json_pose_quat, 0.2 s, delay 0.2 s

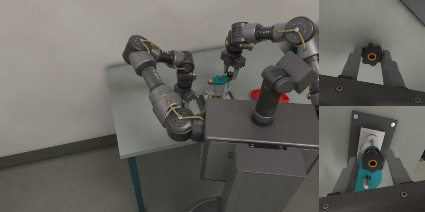R 530 50 193, 0 0 -100, -71 -71 0, 45. L 451 267 33, 0 0 -100, -69 -72 0, 32. Base. Camera -578 223 1172, 66 11 -74, 12 -99 -4
{"right": {"position": [0.530, 0.050, 0.193], "rotation": [0.001, 0.924, -0.383, 0.000], "gripper": 0.045}, "left": {"position": [0.451, 0.267, 0.033], "rotation": [0.000, 0.927, -0.374, 0.002], "gripper": 0.032}, "base": [0.000, 0.000, 0.000]}

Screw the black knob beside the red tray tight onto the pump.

{"right": {"position": [0.529, 0.050, 0.194], "rotation": [0.001, 0.999, 0.050, 0.000]}, "left": {"position": [0.451, 0.267, 0.049], "gripper": 0.023}}
